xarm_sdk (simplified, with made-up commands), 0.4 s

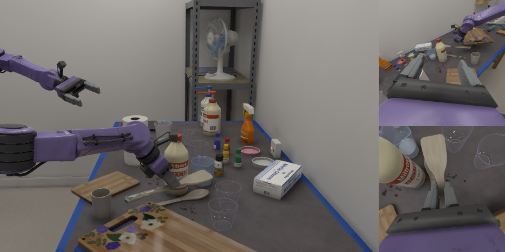R 588 -426 904, 58 -2 -81, -4 -100 0, 18. L 476 8 1108, 42 -89 -20, -87 -33 -36, 83. Camera 97 -1255 1391, 53 79 -30, 84 -55 1
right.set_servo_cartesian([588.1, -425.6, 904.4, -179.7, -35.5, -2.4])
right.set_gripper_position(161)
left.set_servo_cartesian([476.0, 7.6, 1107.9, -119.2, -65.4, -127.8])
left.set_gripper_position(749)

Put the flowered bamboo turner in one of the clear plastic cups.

right.set_servo_cartesian([642.2, -454.8, 928.0, -182.3, -34.4, -13.6])
right.set_gripper_position(0)
left.set_servo_cartesian([475.9, 7.5, 1107.9, -119.2, -65.4, -127.9])
